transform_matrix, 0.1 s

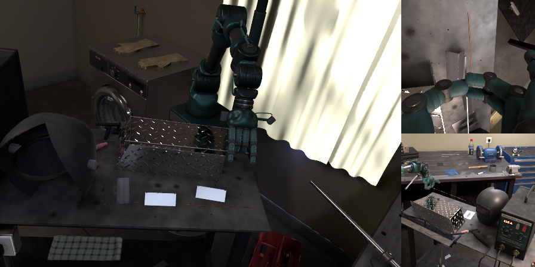R 416 580 169, 26 32 -91, 59 70 41, 0, tips 0 -10 128, 35 79 145, 12 4 131, -12 4 130, -35 79 145. Camera 1151 1100 816, -60 -57 -56, -75 65 14
matrix: -0.768 0.587 0.255 0.416 0.640 0.701 0.315 0.580 0.006 0.405 -0.914 0.169; gripper: 0.000; thumb: 0.000 -0.010 0.128; index: 0.035 0.079 0.145; middle: 0.012 0.004 0.131; ring: -0.012 0.004 0.130; little: -0.035 0.079 0.145

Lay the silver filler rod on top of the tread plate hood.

matrix: -0.763 0.602 0.237 0.397 0.647 0.706 0.287 0.533 0.005 0.372 -0.928 0.172; thumb: 0.000 -0.004 0.124; middle: 0.012 -0.001 0.127; ring: -0.012 -0.001 0.127
